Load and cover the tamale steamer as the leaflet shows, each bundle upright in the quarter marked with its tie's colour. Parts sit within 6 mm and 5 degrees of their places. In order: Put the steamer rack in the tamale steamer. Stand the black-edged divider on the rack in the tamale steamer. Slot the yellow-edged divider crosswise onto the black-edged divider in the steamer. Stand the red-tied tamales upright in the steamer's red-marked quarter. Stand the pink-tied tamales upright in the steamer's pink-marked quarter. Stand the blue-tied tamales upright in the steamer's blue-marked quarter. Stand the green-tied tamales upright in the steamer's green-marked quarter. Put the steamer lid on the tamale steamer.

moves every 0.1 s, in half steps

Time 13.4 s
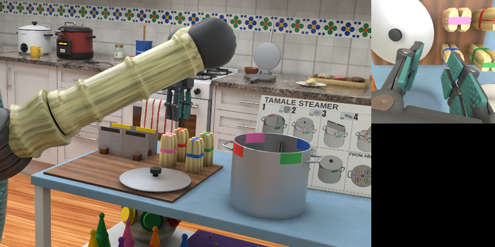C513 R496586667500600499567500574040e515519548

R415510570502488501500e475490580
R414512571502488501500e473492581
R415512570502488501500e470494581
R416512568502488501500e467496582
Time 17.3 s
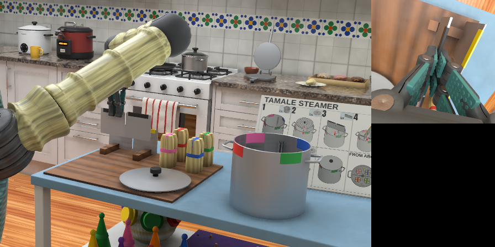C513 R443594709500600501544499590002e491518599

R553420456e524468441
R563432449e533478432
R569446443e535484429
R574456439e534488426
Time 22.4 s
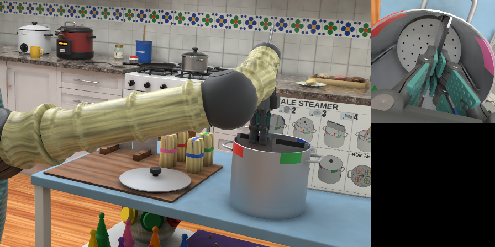C513 R557591614500600500544500590002e523543498

R497548500
R499532502
R497518500
R497508500
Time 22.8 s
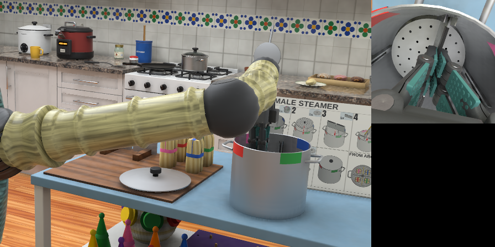C513 R557599614500600500544500590002e523546497

hold
hold
R498500499500500500516
hold
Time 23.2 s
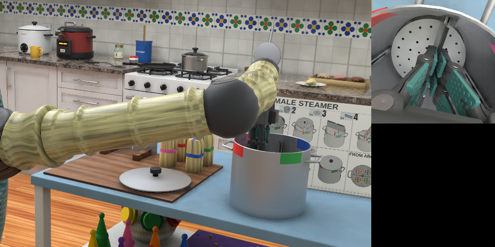C513 R557600613500600500544500590008e523546497

hold
R499498502
R499492502
R499480502
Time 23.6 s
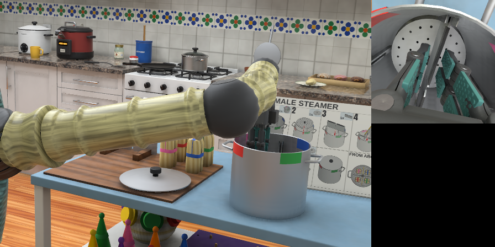C513 R557600613500600500544500590022e523546497

R499464502
R497450500
R497442500
R498438503
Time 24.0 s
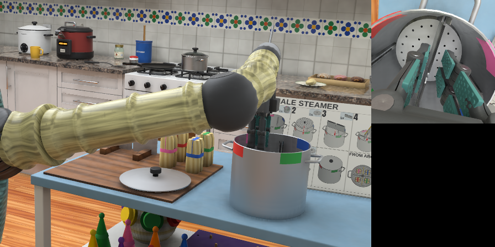C513 R557590614500600501544499590022e522543498

R483444517500500500518e499482519
R462458540
R444476559
R430488573
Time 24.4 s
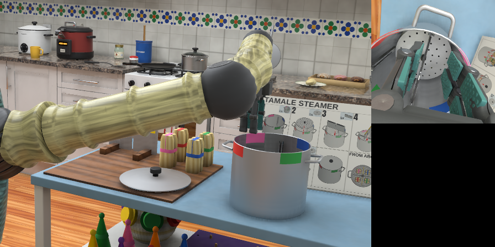C513 R552581619500600501544499590040e522537504

R421496579e500474563
R422502580e500478566
R421506581e500480570
R421508581e496478573
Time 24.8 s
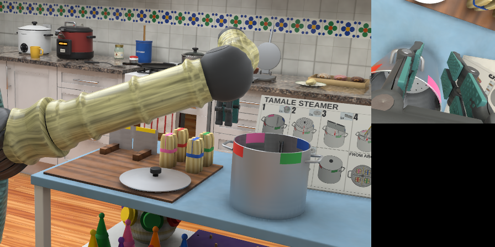C513 R533581639500600500544500590040e522532518

R422508580e493478573
R422508580e491478576
R422508580e488480580
R423508578e485482580
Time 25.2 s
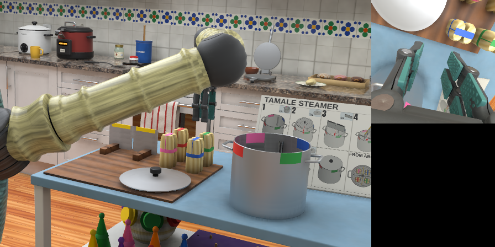C513 R517583656500600500544500590040e520527535

R422508580e483484583
R422510580e480486584
R421510581e476488586
R424510581e474490587
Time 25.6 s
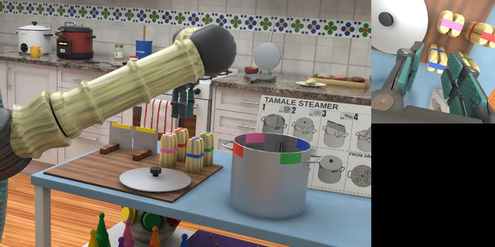C513 R500585674500600500544500590040e516523554

R422510580e471492587
R423512578e467494589
R423512578e464496587
R422512580e461498587
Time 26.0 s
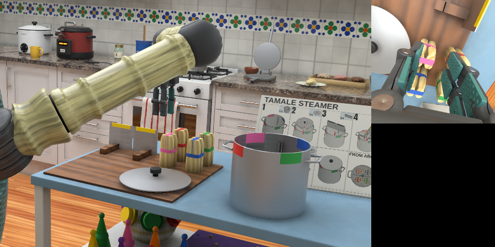C513 R483588691500600500544500590040e508522574

R422514580e456500587
R424516581e454504587
R425518579500502500500e452510586
R426520578e449512584
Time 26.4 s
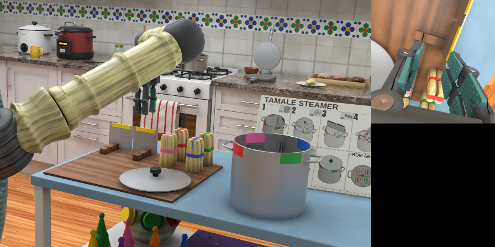C513 R468591707500600499544501590040e498523593

R428520574503500500500e449514577
R434522566e452516569
R448522554e459514555
R460522543e467514543
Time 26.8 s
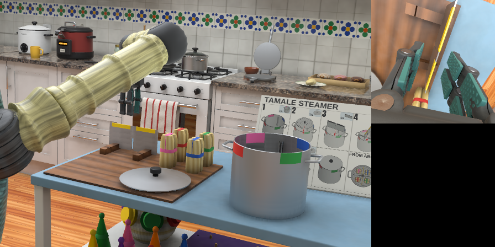C513 R453596722500600499544501590040e488526609

R473522528e479514530
R486520517e490512518
R493514507
hold
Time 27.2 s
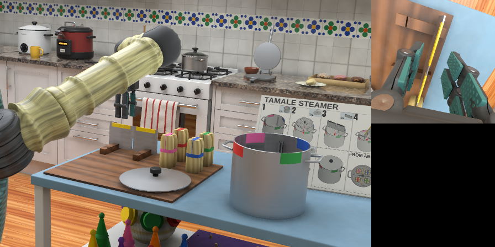C513 R448601728500600500544500590040e484528614

hold
hold
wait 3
R501500498
hold
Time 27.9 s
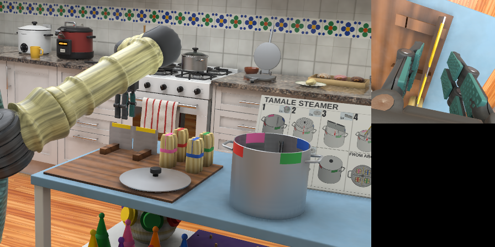C513 R448601728500600500544500590040e485528613

hold
hold
R500506500500500500482
R499516502
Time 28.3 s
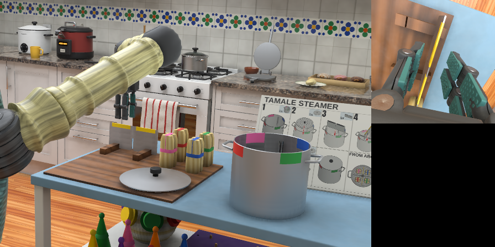C513 R448602728500600500544500590032e485528613

R499530502
R499540502
R499542502500498500500e504522508
R500540500e506524509
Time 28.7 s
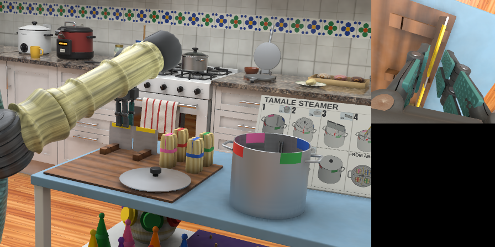C513 R448610728500600500544500590022e485532615

R500530500
R500520500500500500478
R498510499
R500506500
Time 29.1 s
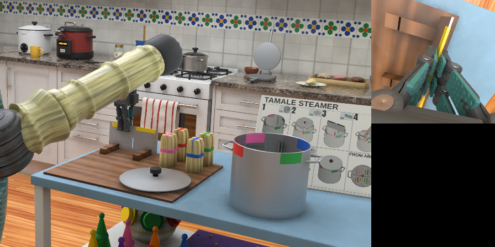C513 R448614728500600500544500590002e486534616

R500502500
hold
hold
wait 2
R502490501
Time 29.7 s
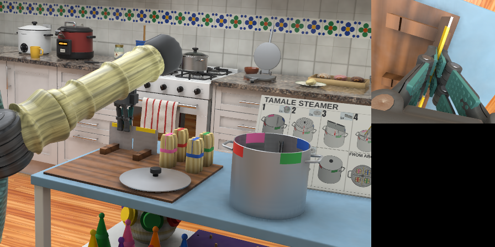C513 R448614728499600499544501590002e486534616

R502474501
R502446501e497478490
R504424498501502498500e495470489
R516410487501506498500e501456474
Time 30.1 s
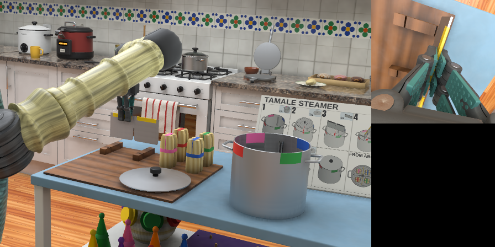C513 R449602728500600500545500589002e485530614

R528406473501510498500e509452462
R543414459500516500500e520456451
R557426450500520500500e528460442
R565440443499524502500e533466435
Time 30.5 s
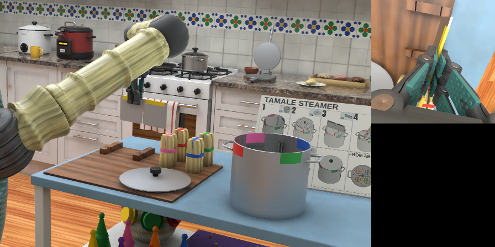C513 R459584718500600501556499583002e490520603

R569448436497526500500e535470432
R572456436498526499500e537476430
R576462433500528500500e536478425
R575470431500528500500e536484425
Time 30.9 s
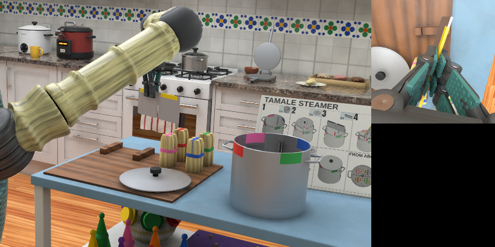C513 R473576706500600501570500571002e498515587

R576474429498528499500e533486425
R575476431497528500500e529488427
R577480432497528500500e529492427
R578482430498530499500e527494426
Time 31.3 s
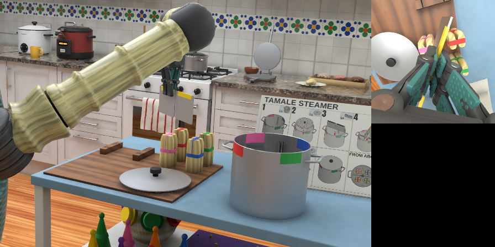C513 R492571688500600500585500552002e505512570

R578484430500530500500e524496427
R578486430500528500500e523500428
R578488430498528499500e520502429
R576492429498528499500e518504432
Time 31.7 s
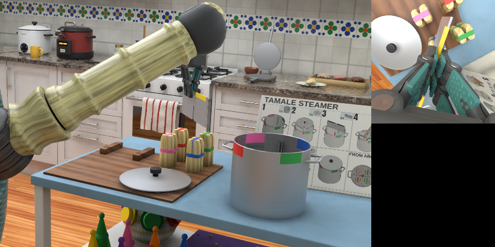C513 R507568675500600501594500535002e510512553

R578490430498528499500e518506432
R578490430497528500500e516506435
R578494430497530500500e512508438
R578496430498530499500e512510438
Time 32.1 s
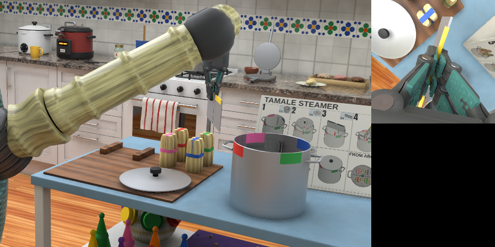C513 R527567657499600500599501511002e513514539

R578494430500530500500e511512439
R578494430500528500500e508512442
R576496429498528499500e507514444
R576500429498530499500e508514447
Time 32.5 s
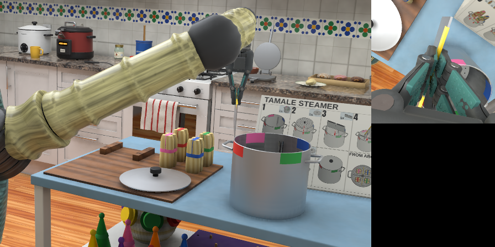C513 R544566641499600500599501489002e516517525

R578498430498528499500e506514450
R577498432498528499500e505516457
R569500436498526499500e505514462
R561500445498524499500e503512468
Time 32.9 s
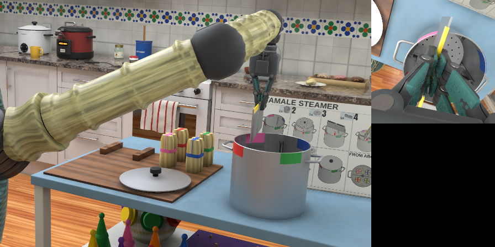C513 R561567626499600500595501468002e517521515

R552498453498520499500
R540498464498516499500
R529498472498512499500
R521498480500508500500
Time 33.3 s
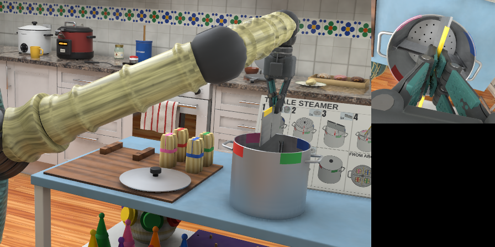C513 R569566619500600500591500458002e517522511

R512496489500504500500
R503498495
R498498499
hold
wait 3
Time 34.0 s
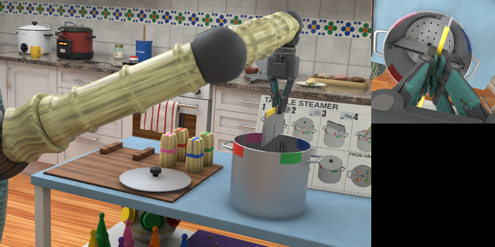C513 R571566618500600500590500457002e517523510

hold
R496498502
hold
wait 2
R499506502
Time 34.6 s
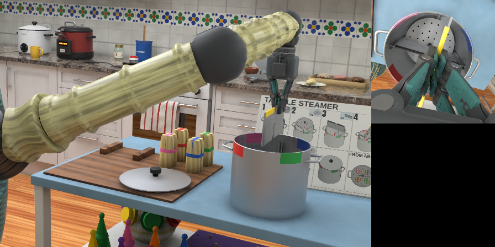C513 R570567618500600500590500457002e517523510

R499518502
R499532502500502500500e506516495
R497540500e507520493
R498542499e507518493
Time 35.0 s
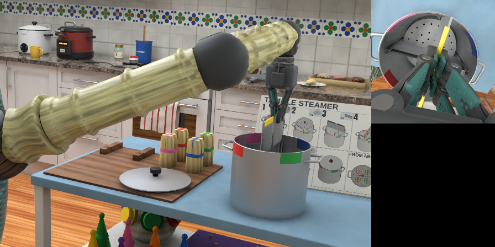C513 R570574618500600500590500456002e518525509

R498542499e506516495
R497546500e506518495
R499552502e508520496
R499558502e508520496
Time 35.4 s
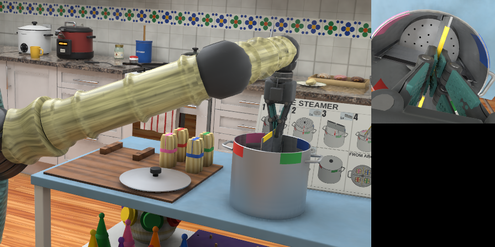C513 R570586618500600500590500456002e520529508

R498564499e508522496
R498558499e508522496
R497546500
R497532500
